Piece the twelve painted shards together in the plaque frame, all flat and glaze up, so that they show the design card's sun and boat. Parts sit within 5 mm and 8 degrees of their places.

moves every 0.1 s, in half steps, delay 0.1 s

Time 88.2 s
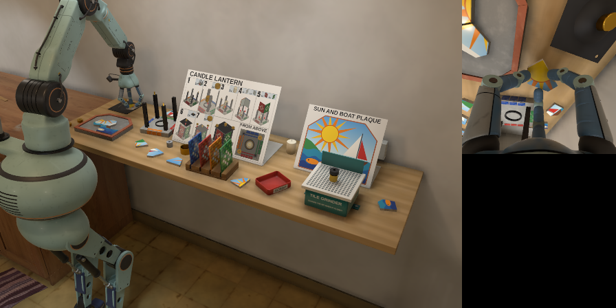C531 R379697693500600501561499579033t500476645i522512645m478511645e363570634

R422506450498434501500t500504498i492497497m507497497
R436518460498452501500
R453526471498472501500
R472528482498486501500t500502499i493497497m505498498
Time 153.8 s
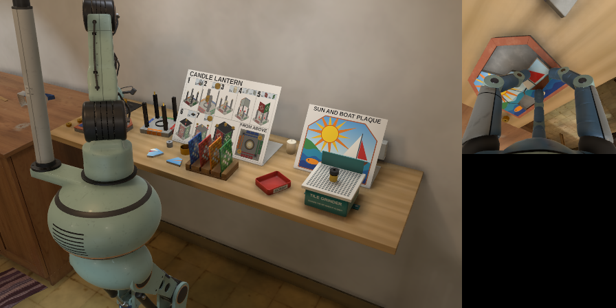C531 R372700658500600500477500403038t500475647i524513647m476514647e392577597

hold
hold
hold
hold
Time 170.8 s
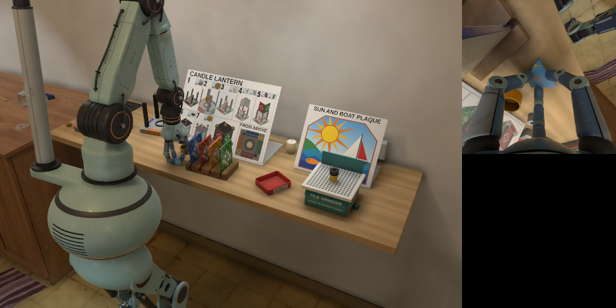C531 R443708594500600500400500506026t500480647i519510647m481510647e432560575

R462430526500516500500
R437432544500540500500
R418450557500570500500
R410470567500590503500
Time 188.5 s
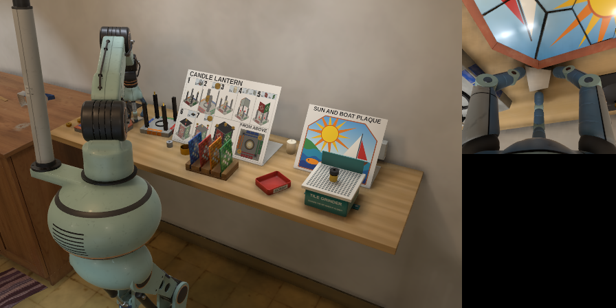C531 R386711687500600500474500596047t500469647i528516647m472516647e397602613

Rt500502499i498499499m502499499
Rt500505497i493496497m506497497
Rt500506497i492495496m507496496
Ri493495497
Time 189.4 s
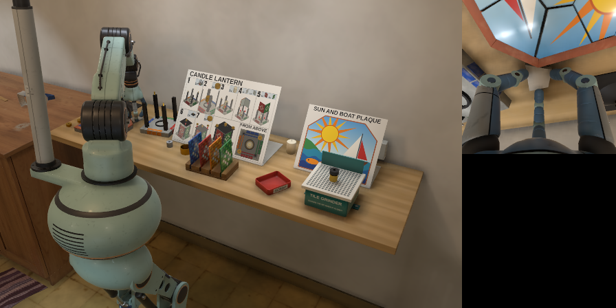C531 R386710688500600500474500596037t500473646i524514645m478512645e398603613

R518500532t500505499i494496498m504498499
R518500532t500506498i493495497m505497498
R516500529
R511500520
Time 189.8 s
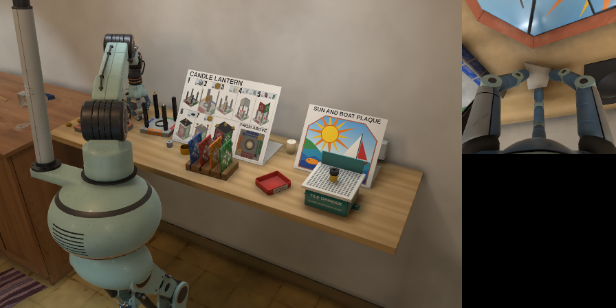C531 R390710694500600500474500596034t500473646i522515646m481511644e399610616

R507498512i495494498
R504494507
R501492502
Rt500504499i497495499m499501501
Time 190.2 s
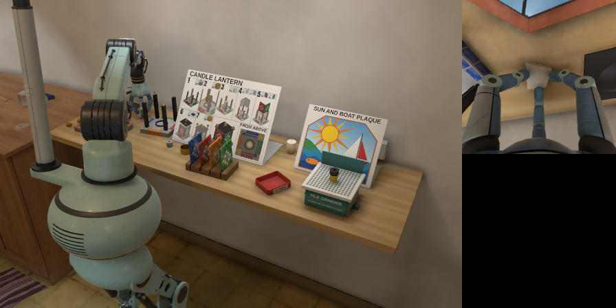C531 R392709697500600500474500596031t500474646i521516645m484509643e400614617

Rt500502499i500496499m496503502
Rt500501500i501497500m495503502
hold
hold
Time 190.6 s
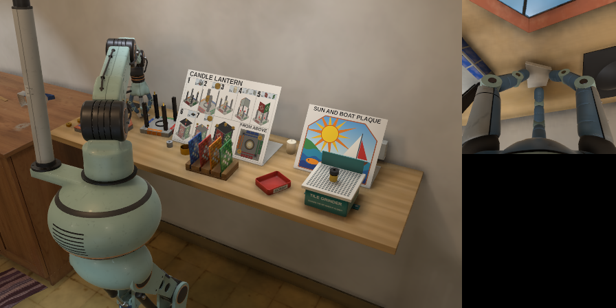C531 R392709697500600500474500596034t500473646i522515646m481511644e400614616

R500502500t500501499
R500506500t500497500i503500500m495503501
Rt500493500i507503500m491505501
Rt500491501i508504501m491505502
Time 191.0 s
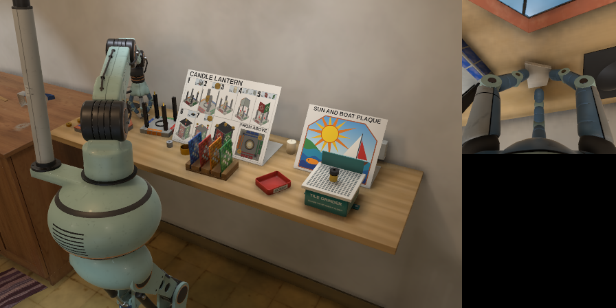C531 R392709697500600500474500596037t500473646i523514646m478513645e400614617

R500496500
R500492500500498500500
R500488500500490500500t500499500
R499488498500478500500
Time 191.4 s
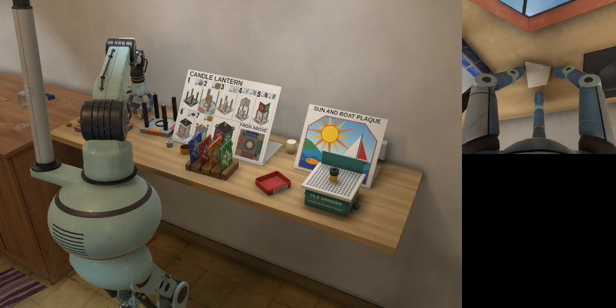C531 R392709697500600500473500596055t500464647i530518647m470518647e400614616

R499492498500460500500
R499498496500446500500
R499502496500450500500
R499504498500460500500
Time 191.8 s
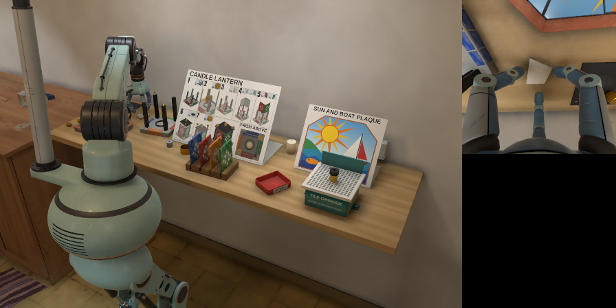C531 R392707697500600500448500585055t500464647i531518647m469518647e400612616

R500502500500478500500
hold
hold
hold
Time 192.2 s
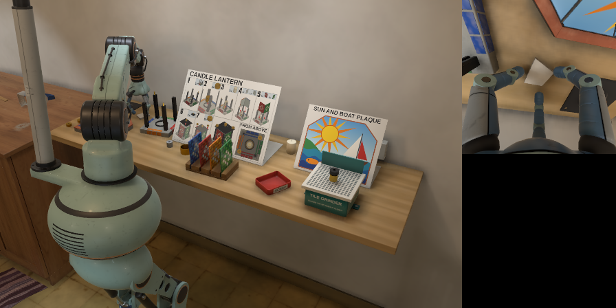C531 R392707697500600500433500574055t500464647i531518647m469518647e400612616

hold
R500512500500494500500t500512500i489494500m511493500
R499522498500490500500
R499516498500492500500t500512500i489493500m512493500
R500506500t500507500i495497499m503499499
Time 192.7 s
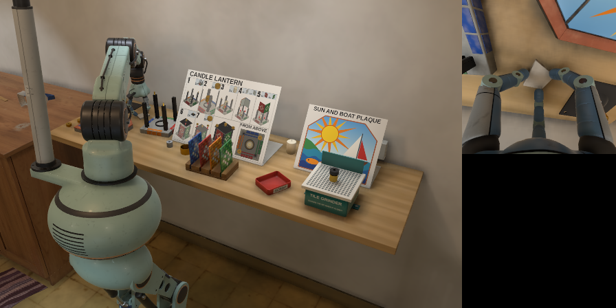C531 R392710697500600500430500571036t500474647i523513647m477513647e400613616

Rt500504498i493496497m508496497
Rt500506497i488493495m513494495
Rt500506497i487493495m514493495
hold
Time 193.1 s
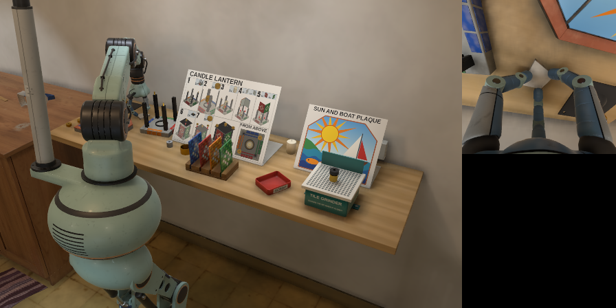C531 R391710697499600501429499570032t500479646i523512647m477511647e400613616

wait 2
R502504499
R502502499
R502500499
R502496499
R500492500
R500492500
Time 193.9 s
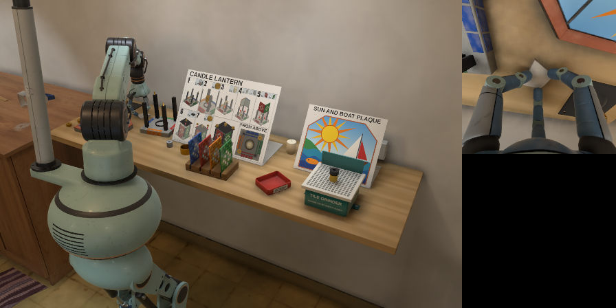C531 R392709697500600500429500571032t500478646i523512647m477511648e400613616

R499494498
hold
hold
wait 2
R497484497
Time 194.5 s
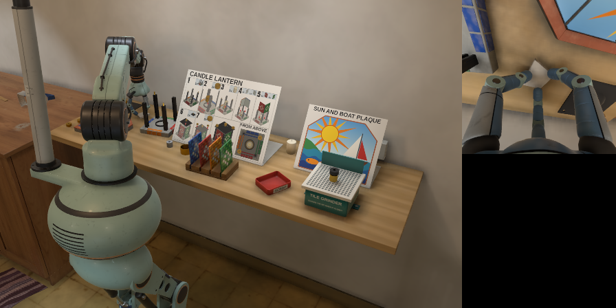C531 R392708696500600500429500571032t500478646i523512647m477511648e400612616

R494470489
R481466471
R468472454
R456484440499496498500
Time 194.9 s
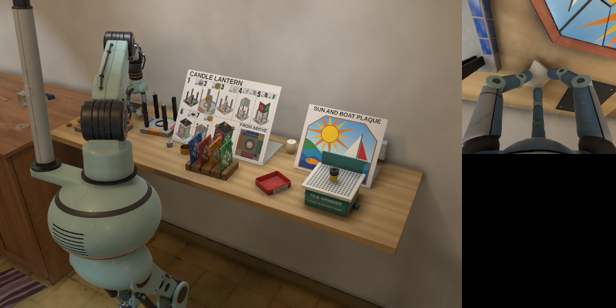C531 R390703694500600500429499571032t500478646i523512647m477510648e399605614

R451494431499492498500
R451498431500488500500
R451500431498484501500
R450500430498482501500
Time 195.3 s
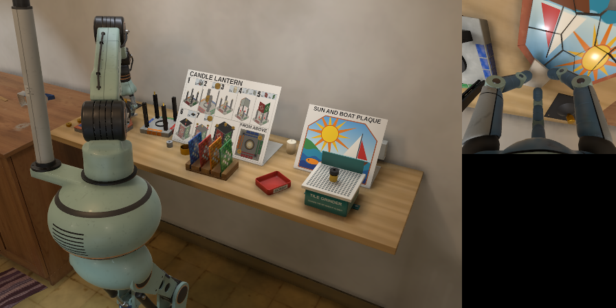C531 R379701680500600501425500566032t500478646i523512647m477510648e395591607

R448500431500482500500
R450500430500482500500
R451500431497482500500
R450500430497482500500
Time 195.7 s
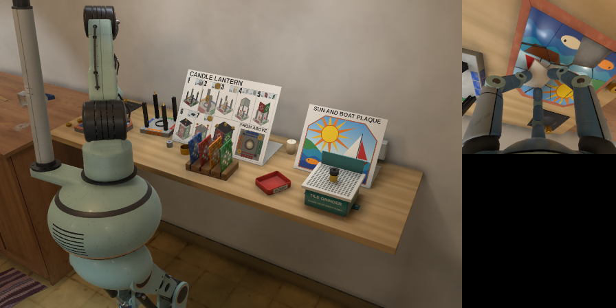C531 R368701665500600501417499556032t500478646i523512647m477510648e390582601

R448500431498482501500
R445500434498482501500
R442500439500482500500
R431502451500482500500
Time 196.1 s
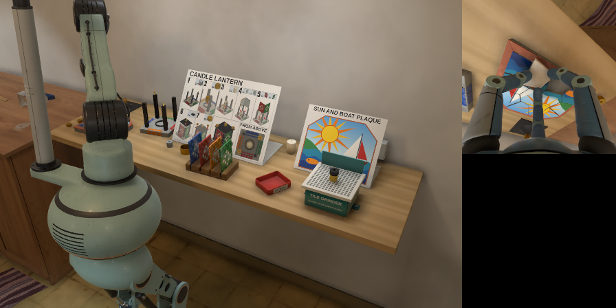C531 R357701650500600500410500544032t500478646i523512647m477510648e384576595

R424502464498484501500
R425504487497488500500
R427506506500490500500
R441516513
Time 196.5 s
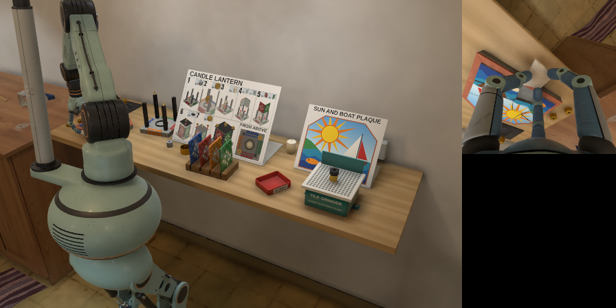C531 R341702643500600500406500533032t500478646i523512647m477510648e376577592

R455524511
R474524506
R487522503
hold
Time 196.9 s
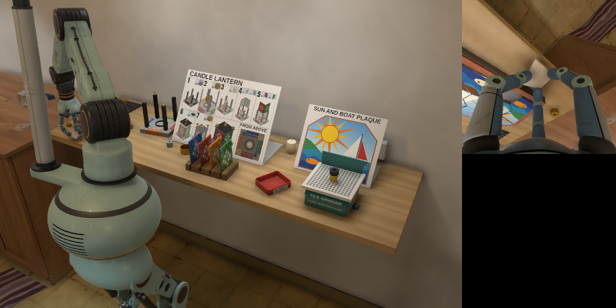C531 R331706645500600500405500531032t500478646i523512647m477510648e369583594

R500504500
hold
R500500500
hold
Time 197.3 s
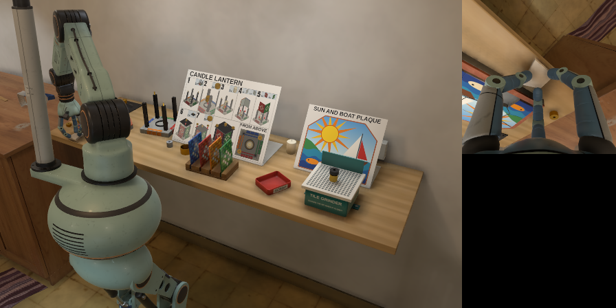C531 R330708645500600500405500531032t500478646i523512647m477510648e369584595

hold
R496502495
R494506489500498500500
R491506486
R493506485
R495506488
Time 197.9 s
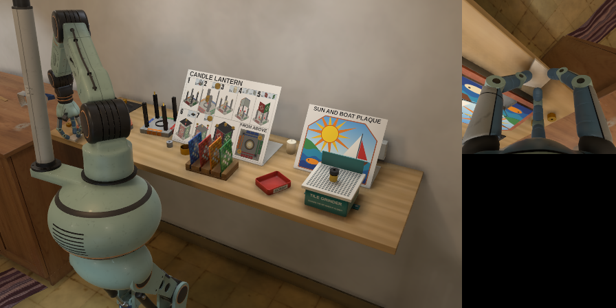C531 R329709643500600500405500530032t500478646i523512647m477510648e368584594

R496504493
hold
hold
hold
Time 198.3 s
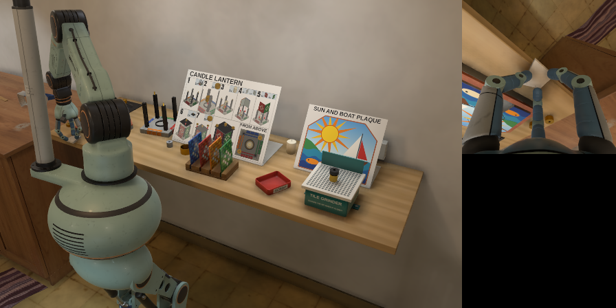C531 R328709641500600500405500530032t500478646i522511647m477510648e367584594

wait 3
R500500500
hold
hold
Rt500505498i489495495m512496495
Rt500498499i496499497m505501497
Rt500491500i504504499m497505498
Rt500488501i507506500m494507499
Ri507506500m492507500
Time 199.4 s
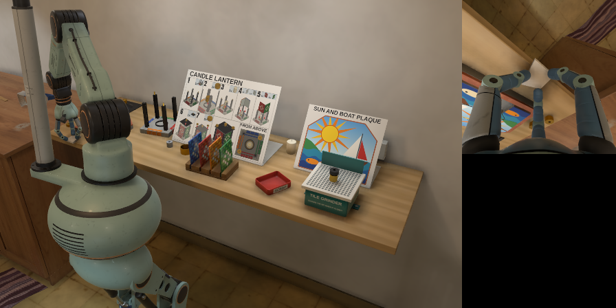C531 R328709641500600500405500530037t500473646i524513646m477512646e367584594

Rm495504500
Ri502501500m498501500
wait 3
R500498500
R500492500
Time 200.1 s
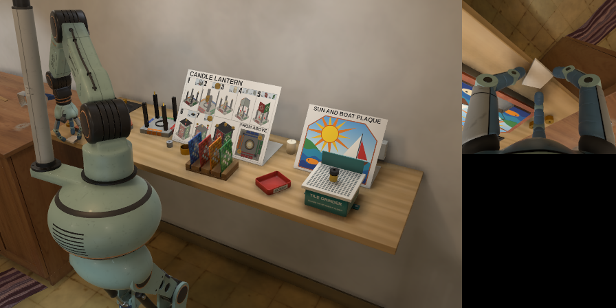C531 R328709641500600500405500530052t500466647i530517647m470517646e367584594

R500484500500502500500
R499476498498506501500
R499474498500522500500
R500478497503546497500
